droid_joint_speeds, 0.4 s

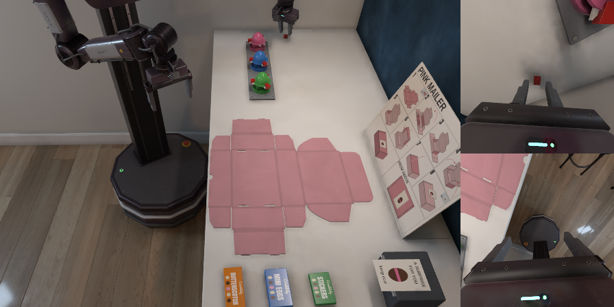R joints 3 -2 -36 110 -1 -113 37, 375 1 985, 0 0 -100, 0 -100 0, 110. L joints 118 134 -138 70 -50 -22 145, 26 708 839, -11 23 -97, -90 -43 0, 34. Torso joints 869. Base. Camera 1199 -263 1698, -57 33 -75, 50 86 -1

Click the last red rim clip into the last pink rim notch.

[-0.01, 0.00, 0.01, 0.01, 0.00, 0.00, -0.01, 0.00, 0.33, -0.18, 0.06, -0.73, -0.52, 0.54, -0.39, 0.69, 0.001, 0.000, 0.000, 0.000]
